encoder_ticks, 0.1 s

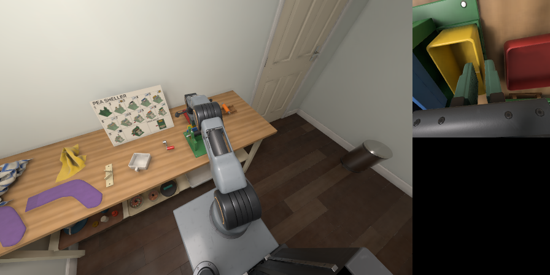R joints 10 64 56 0 60 81, 655 -108 77, -1 1 -100, 100 -2 -1, 14. Torso joints 584. Base. Camera 7 131 756, 56 -29 -78, -46 -89 0
2166,2777,2685,2052,2735,2965,14,584,0,0,2048

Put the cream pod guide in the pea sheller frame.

2163,2739,2692,2051,2767,2969,14,584,0,0,2048
